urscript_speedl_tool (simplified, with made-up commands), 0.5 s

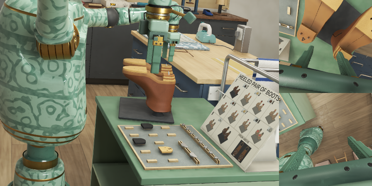R 62 270 1214, 0 100 0, 8 0 -100, 110. L 173 430 2093, 0 100 1, -35 -1 94, 60. Base. Camera 702, 3 28 96, 99 -10 0

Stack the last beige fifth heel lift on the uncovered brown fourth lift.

right: speedl(in_tool([0.000, 0.000, 0.000, 0.00, 0.00, 0.00]), a=5)
right: rq_move(0)
left: speedl(in_tool([0.094, -0.217, 0.018, -0.01, 0.01, -1.28]), a=5)
left: rq_move(116)
set_base([0.000, 0.000, 0.000])
